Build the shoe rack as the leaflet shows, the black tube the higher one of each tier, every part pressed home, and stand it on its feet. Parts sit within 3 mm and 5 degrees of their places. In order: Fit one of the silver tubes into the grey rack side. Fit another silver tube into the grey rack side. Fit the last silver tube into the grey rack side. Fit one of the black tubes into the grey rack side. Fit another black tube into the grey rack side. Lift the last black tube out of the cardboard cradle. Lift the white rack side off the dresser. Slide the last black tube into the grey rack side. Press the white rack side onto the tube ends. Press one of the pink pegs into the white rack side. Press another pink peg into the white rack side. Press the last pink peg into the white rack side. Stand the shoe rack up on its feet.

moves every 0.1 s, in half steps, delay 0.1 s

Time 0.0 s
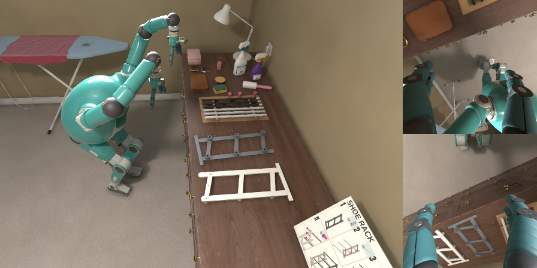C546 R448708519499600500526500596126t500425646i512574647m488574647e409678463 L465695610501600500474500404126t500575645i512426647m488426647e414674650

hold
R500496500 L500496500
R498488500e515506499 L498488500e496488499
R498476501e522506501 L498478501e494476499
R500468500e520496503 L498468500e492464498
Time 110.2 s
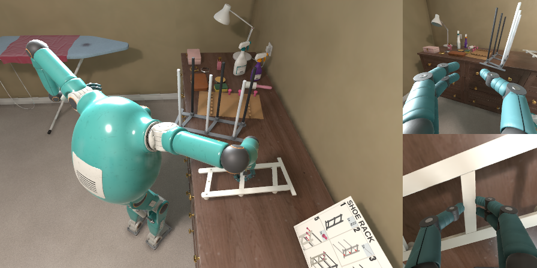C546 R562752425498599490401500517016t500483644i512516647m488516646e533655375 L355723555593505536536501407038t500528645i512473647m488473646e311647526

R498464500
R500486502
hold
hold
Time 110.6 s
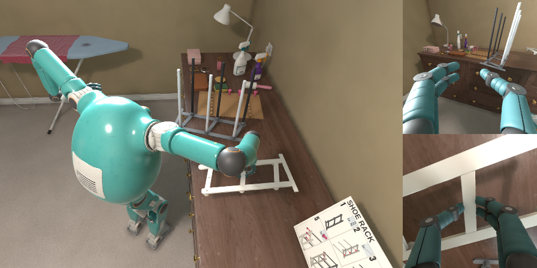C546 R561747426498599490401500516016t500483644i512516647m488516646e531654373 L355723555593505536536501407038t500528645i512473647m488473646e311647526

L519502505500504500500
L541506508499506498500
L559510510497508497500
L571512513497512497500
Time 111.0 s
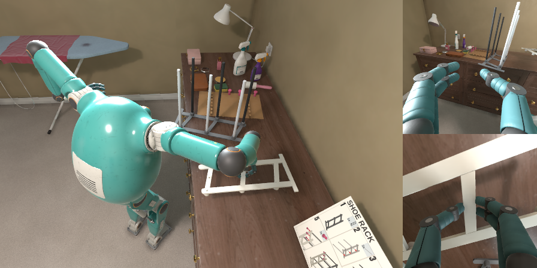C546 R561747426498599490401500516016t500483644i512516647m488516646e531654373 L363724556595504532532499405038t500528645i512473647m488473646e310648527

L583512516497514497500
L592516518496516499500
L596516519498516501500
L598516520497516503500
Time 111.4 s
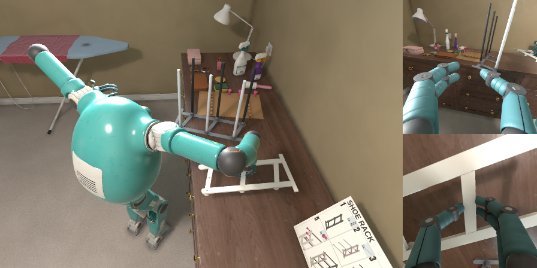C546 R561747426498599490401500517016t500483644i512516647m488516646e531654373 L383727560598504521521497402038t500528645i512473647m488473646e308655529

L598516520497516505500
L596514519499516506500
L599514518501516506500
L599514516501516506500
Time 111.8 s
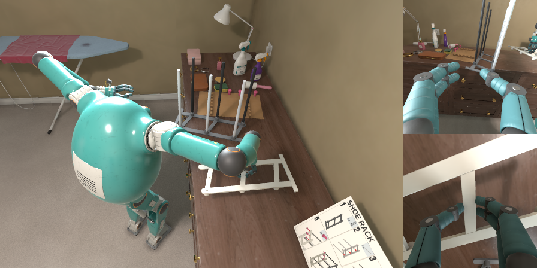C546 R561747426498599490401500516016t500483644i512516647m488516646e531654373 L405731563599508508508496400038t500528645i512473647m488473646e307668533

L600512514501516504500
L600512512501516504500
L601512508501514504500
L601510506503514505500
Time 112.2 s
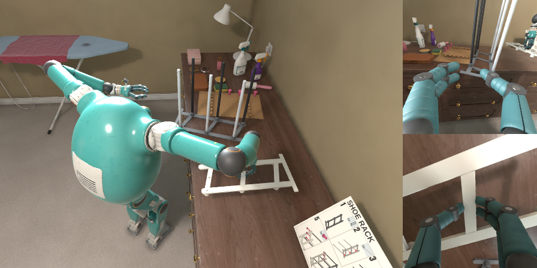C546 R561747426498599490401500516016t500483644i512516647m488516646e531654373 L427733565599510496496497400038t500528645i512473647m488473646e313685542

L601508506503514505500
L602508504502516507500
L602508504502516509500
L602506504504514509500
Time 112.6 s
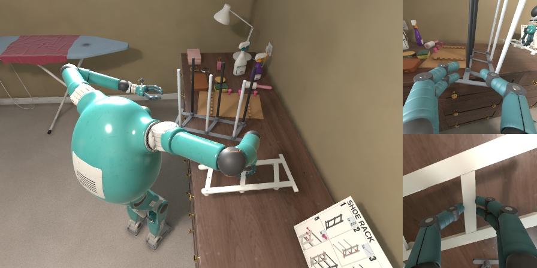C546 R561747426498599490401500516016t500483644i512516647m488516646e531654373 L450735565598515484484499401038t500528645i512473647m488473646e329693553

L598504501504514509500
L593502500502514511500
L582502501502512511500
L570502501502510509500
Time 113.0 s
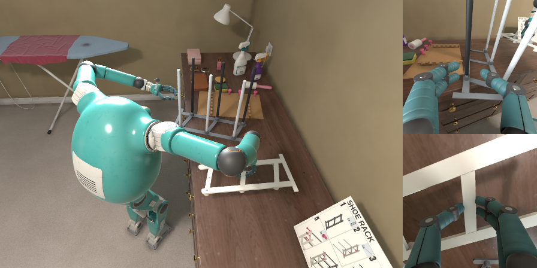C546 R561747426498599490401500516016t500483644i512516647m488516646e531654373 L470736565594523475474500403038t500528645i512473647m488473646e349692562

L551500500502508507500
L537500501
L520500501501502502500
hold
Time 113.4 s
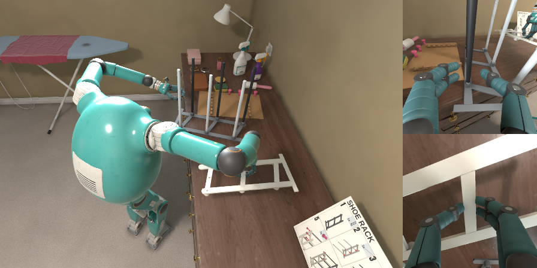C546 R561747426498599490401500516016t500483644i512516647m488516646e531654373 L479736565592526471470500405038t500528645i512473647m488473646e359690565

hold
Rt500537477i500468482m500468482
hold
L500500500
L507502498t500496500i500505500m500505500
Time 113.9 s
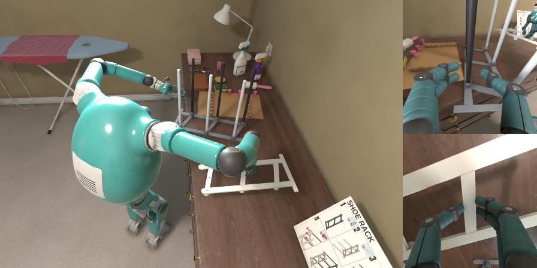C546 R561747426498599490401500516016t500483644i512516646m488516646e531654373 L479736565592526471470500405038t500528645i512473647m488473646e359690565

L517502496
L532504494t500496500
L544504488t500492498i500506498m500506498
L548506487t500499500i500501500m500501500
